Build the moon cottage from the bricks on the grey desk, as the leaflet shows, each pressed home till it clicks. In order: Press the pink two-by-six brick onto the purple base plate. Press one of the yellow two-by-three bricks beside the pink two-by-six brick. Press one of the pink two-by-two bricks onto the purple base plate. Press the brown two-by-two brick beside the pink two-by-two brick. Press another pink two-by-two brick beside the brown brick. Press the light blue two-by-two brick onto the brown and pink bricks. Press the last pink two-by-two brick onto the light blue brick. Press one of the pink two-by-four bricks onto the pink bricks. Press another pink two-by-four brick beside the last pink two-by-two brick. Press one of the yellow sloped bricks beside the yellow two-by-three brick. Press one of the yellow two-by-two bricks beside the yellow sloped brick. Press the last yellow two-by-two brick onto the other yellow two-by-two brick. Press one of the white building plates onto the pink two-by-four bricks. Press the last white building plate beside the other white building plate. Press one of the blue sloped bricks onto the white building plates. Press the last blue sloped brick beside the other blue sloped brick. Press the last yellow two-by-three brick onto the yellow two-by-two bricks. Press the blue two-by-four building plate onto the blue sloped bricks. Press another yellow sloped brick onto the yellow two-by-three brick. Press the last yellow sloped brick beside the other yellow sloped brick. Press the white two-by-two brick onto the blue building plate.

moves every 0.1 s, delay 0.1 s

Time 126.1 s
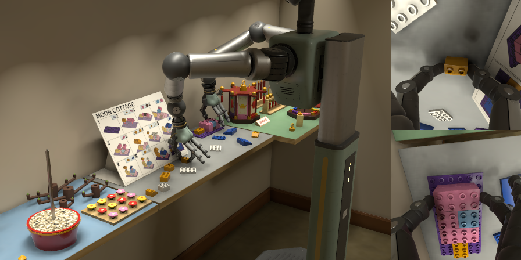C518 R522690869512598512581497442062t500461644i523578645m500540647r477578645e577578867 L489695756514598512415506552029t500524645i523398629m500478647r477397629e486583685

R502488499500501501500t500492501i500523485m500491499r500524485 L502488501t500470485i500506505m500544473r500506505
R506483495499506501500t500503500i500519489m500479496r500520489 L509484508t500468483i500506505m500546470r500506505
R512480489498513501500t500518498i500510494m500463490r500511494 L517482519500501500500t500467483i500506505m500546471r500506505
R522484479497521503500t500488500i500509493m500510501r500509493 L527485531i500506505r500506505
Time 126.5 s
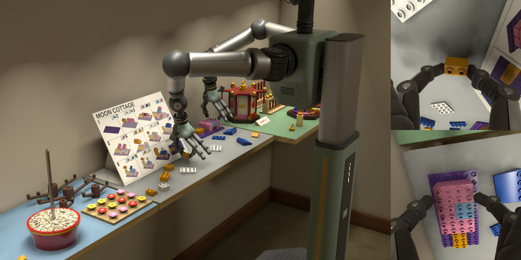C518 R524682866512599510575498434043t500462644i523596635m500523643r477597634e580574870 L493688760514598512415505553025t500522644i523403634m500480646r477404634e486581687

R532492470497526504500t500487501 L535490541500501500500i500507505r500507505
R538498464498529504500t500487501e526503519 L535494551500501500500i500507505r500507504e493498556
R538501462498529504500m500509501e523507516 L529495556500502500500i500507504r500505503
R536503463498529504500t500503500m500504500e523508515 L522496559i500507504r500506504
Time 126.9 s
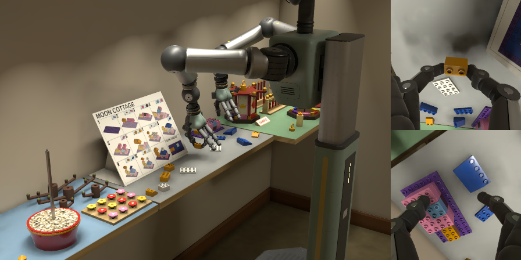C518 R537680854509600504547499412071t500452645i523601630m500541647r477602630e589574877 L505685778514598512416505554025t500522644i523410639m500480646r477411640e484580702

R535504465498529504500i500501499 L516497561500501500500i500506504r500507504
R528504472499528504500 L509496561500501501500i500506503r500506503
R522506478500528504500 L504495563r500502501
R514507485500524503500 L500496563501502500500i500502501r500502501e519501557
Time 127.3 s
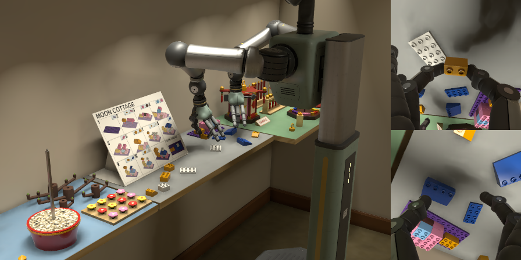C518 R550682840503600500506500400071t500455645i523602629m500543647r477602629e598578883 L511684805514598511417506556025t500522644i523417643m500480646r477418644e486581729

R508506492500518502500 L496496562501502500500i500503501r500503501
R503504496500510501500 L492497560501501501500
L490499555501501501500
L490500545501501501500i500502501r500502501
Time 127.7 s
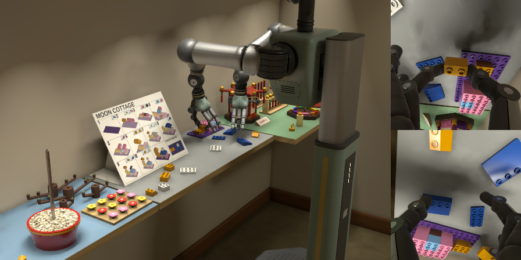C518 R553685837500600500484500401070t500455645i523603629m500543647r477602629e600581884 L508683832515598511418506557025t500522644i523421645m500480646r477421645e496582753

L492501533501501501500
L494503521
L496504511
L498503503
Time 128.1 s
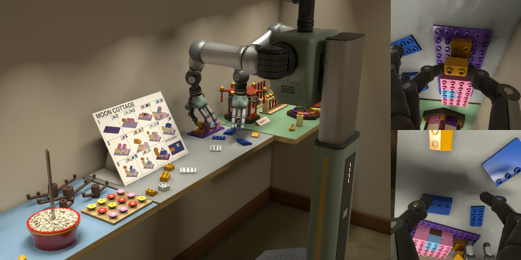C518 R553685837500600500484500401070t500455645i523603629m500543647r477602629e600581884 L505684846515598511419506559025t500522644i523422645m500480646r477422645e507585768

hold
hold
hold
hold
hold
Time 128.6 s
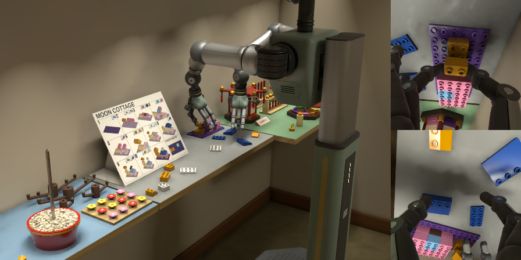C518 R553685837500600500484500401070t500455645i523603629m500543647r477602629e600581884 L505685846514598511419505558025t500522644i523423645m500480646r477422645e508586769

L500499497
R499499498 L500499496500501500500
hold
hold
hold
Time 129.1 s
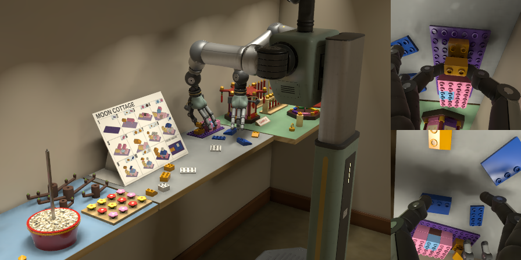C518 R553685837500600500484500401070t500455645i523603629m500543647r477602629e600581884 L505685846514598511420505559025t500522644i523423645m500480646r477422645e508586769

L501503500499499500500
L501507501498499500500
L501507500
L500504499
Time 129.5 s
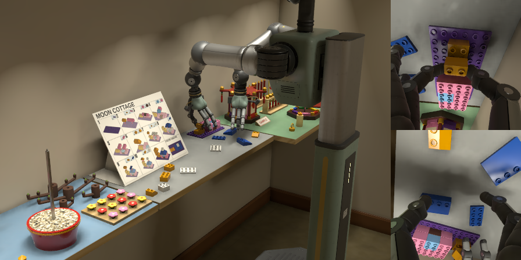C518 R553685837500600500484500401070t500455645i523603629m500543647r477602629e600581884 L505687846515598509419506558025t500522644i523423645m500480646r477422645e510587771

L500505498
L501507498
L501509498
L501510499
